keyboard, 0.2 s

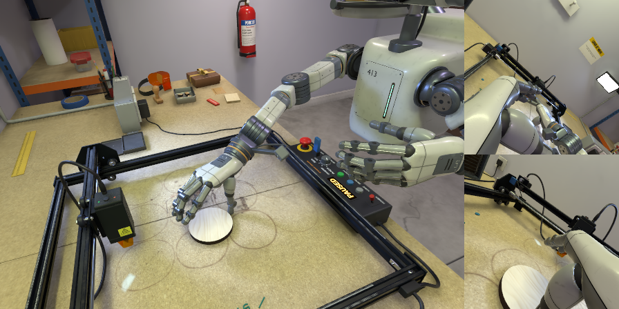R -74 439 417, -27 87 -40, -67 -47 -58, 96, tips 15 -21 118, 21 113 121, 4 115 120, -13 115 117, -27 107 100. L 207 244 398, -70 5 71, 71 4 70, 96, tips 15 12 123, 21 -106 124, 4 -106 125, -13 -107 122, -28 -104 102. Camera 480, -3 56 83, 100 5 0

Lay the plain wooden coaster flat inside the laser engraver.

R> r1 x1
